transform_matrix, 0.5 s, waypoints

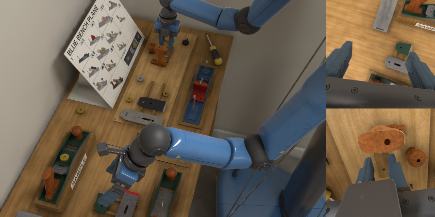R 514 -392 74, 3 13 -99, 97 -22 0, 28. L 629 362 290, 55 15 -82, -5 -98 -20, 94. Base. Camera 456 839 1269, 4 -60 -80, -100 -6 0
right matrix: 0.220 0.975 0.032 0.514 0.967 -0.223 0.125 -0.392 0.129 0.004 -0.992 0.074; gripper: 0.028
left matrix: 0.832 -0.046 0.553 0.629 -0.151 -0.978 0.146 0.362 0.534 -0.204 -0.820 0.290; gripper: 0.094
base: 0.000 0.000 0.000

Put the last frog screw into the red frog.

right matrix: 0.221 0.975 0.024 0.515 0.967 -0.223 0.123 -0.386 0.125 -0.004 -0.992 0.029
left matrix: 0.832 -0.046 0.553 0.629 -0.151 -0.978 0.146 0.362 0.534 -0.205 -0.820 0.290
